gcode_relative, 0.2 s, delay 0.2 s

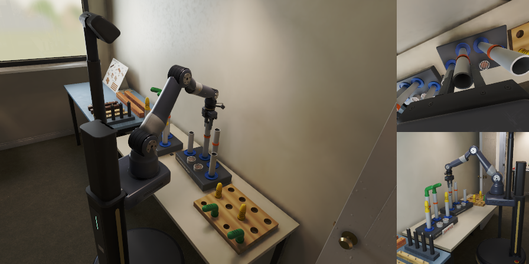R 593 0 307, 0 -1 -100, -34 -94 1, 37. Base. Camera -616 -822 1085, 70 52 -49, 63 -77 8

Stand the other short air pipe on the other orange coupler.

G91 G1 X-0.4 Y-0.3 Z-0.9 A0.0 B0.0 C0.0 S58.9
